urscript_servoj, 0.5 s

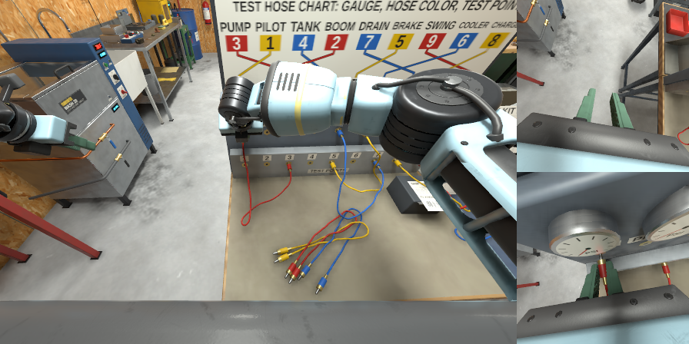R joints 116 1 -104 71 -109 67 -106, 624 49 197, 55 4 -83, 6 -100 -1, 14. L joints 124 81 -98 114 -104 69 -145, 503 437 259, 57 1 -82, 0 -100 -1, 27. Torso joints 478. Base. Head 0 47. Camera 143 0 549, 68 0 -73, 0 -100 0
servoj([2.0242, 0.0165, -1.8151, 1.2354, -1.9027, 1.1767, -1.8548]) # right
rq_move(224) # right
servoj([2.1650, 1.4175, -1.7119, 1.9894, -1.8081, 1.1966, -2.5237]) # left
rq_move(191) # left
set_torso([0.478])
set_base([0.000, 0.000, 0.0000])
set_head([0.0006, 0.8194])

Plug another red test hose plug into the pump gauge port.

servoj([1.9976, -0.0341, -1.8034, 1.0700, -1.8743, 1.1470, -1.9707]) # right
rq_move(255) # right
servoj([2.1613, 1.4102, -1.7144, 1.9771, -1.8064, 1.1914, -2.5281]) # left
set_base([0.000, 0.000, -0.0002])
set_head([0.0005, 0.8182])
